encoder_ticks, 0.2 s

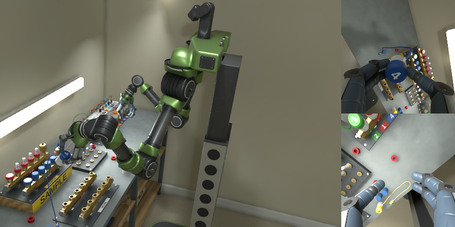R joints 8 3 123 34 -101 136, 480 -218 223, 0 0 -100, -65 -76 0, 50, tips 0 -34 146, 12 33 146, -12 33 147. L joints 69 29 116 73 -105 128, 406 614 434, 51 4 -86, 79 -43 44, 27, tips 0 21 143, 12 -23 146, -12 -24 146. Torso joints 704. Base. Camera -169 1537 1119, 18 -89 -41, -96 -25 10
2144,2085,3453,2430,903,3596,50,0,-34,146,12,33,146,-12,33,147,2838,2377,3373,2877,856,3508,27,0,21,143,12,-23,146,-12,-24,146,704,0,0,2048

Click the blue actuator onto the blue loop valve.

2144,2085,3452,2430,903,3596,50,0,-33,146,12,32,146,-12,33,147,2860,2460,3368,2992,851,3540,13,0,-13,126,12,8,132,-12,7,132,704,0,0,2048
